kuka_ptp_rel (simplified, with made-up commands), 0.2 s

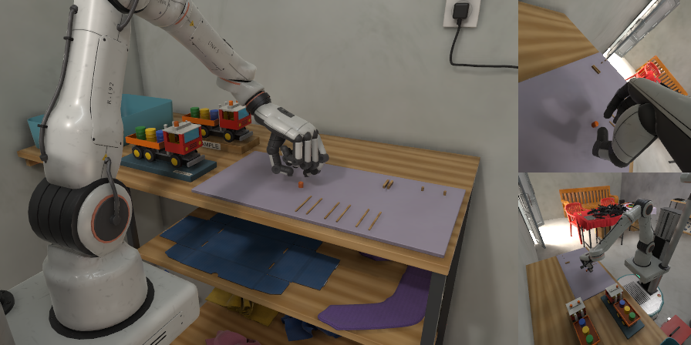R joints -6 16 110 -70 78 86, 571 -103 38, -10 -12 -99, 20 -98 10, 10, tips 25 44 154, 25 90 156, 9 62 105, -14 57 94, -30 55 84. Torso joints 375. Base. Camera -258 -545 465, 76 51 -40, 55 -84 -3

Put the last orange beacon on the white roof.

PTP_REL {A1 1.53, A2 -0.44, A3 -0.17, A4 4.11, A5 -1.03, A6 4.44}
GRIP(10.8)
